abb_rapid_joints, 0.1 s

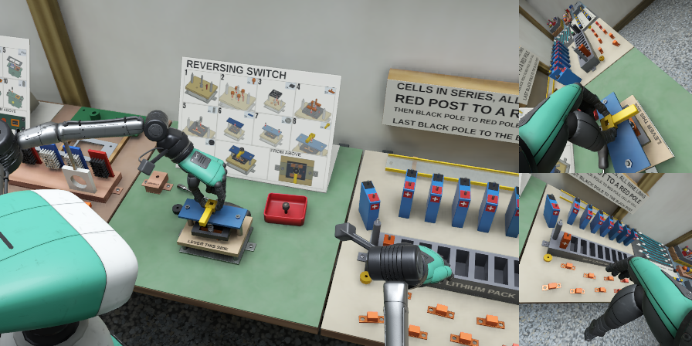R joints 73 65 -39 109 -113 89 -147, 535 -308 1069, 0 0 -100, 100 0 0, 96, tips 15 -12 123, 21 106 124, 4 106 125, -13 107 122, -28 104 102. L joints 120 64 -110 105 118 -53 -31, 501 175 982, -1 -3 -100, -43 90 -2, 10, tips 16 -29 124, 16 -62 126, 7 -45 63, -10 -43 56, -22 -42 51. Torso joints 224. Base. Camera -41 -550 1926, 50 52 -69, 68 -73 -5
T_ROB_R: MoveAbsJ [73.2,65.0,-38.7,108.7,-113.5,89.4,-147.2], vmax, fine, tool0;
T_ROB_R: g_MoveTo 96.0;
T_ROB_R: Set_thumb [14.9,-12.0,123.1];
T_ROB_R: Set_index [21.1,105.6,124.2];
T_ROB_R: Set_middle [3.9,106.3,125.3];
T_ROB_R: Set_ring [-12.5,106.7,121.6];
T_ROB_R: Set_little [-28.2,104.4,102.2];
T_ROB_L: MoveAbsJ [119.5,63.5,-109.5,105.4,118.3,-53.2,-31.0], vmax, fine, tool0;
T_ROB_L: g_MoveTo 10.0;
T_ROB_L: Set_thumb [15.7,-28.7,124.0];
T_ROB_L: Set_index [16.3,-62.1,125.5];
T_ROB_L: Set_middle [6.8,-45.3,62.9];
T_ROB_L: Set_ring [-10.3,-42.7,55.5];
T_ROB_L: Set_little [-22.0,-42.2,50.7];
Set_torso [223.9];
Set_base [0.0,0.0,0.0];

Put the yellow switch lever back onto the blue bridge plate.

T_ROB_L: MoveAbsJ [118.9,63.5,-109.7,105.4,118.0,-52.7,-31.1], vmax, fine, tool0;
T_ROB_L: g_MoveTo 0.0;
T_ROB_L: Set_thumb [17.5,-45.6,119.0];
T_ROB_L: Set_index [18.4,-45.7,120.0];
T_ROB_L: Set_ring [-10.4,-42.9,55.2];
T_ROB_L: Set_little [-21.6,-42.1,50.7];
Set_base [0.0,0.1,0.0];
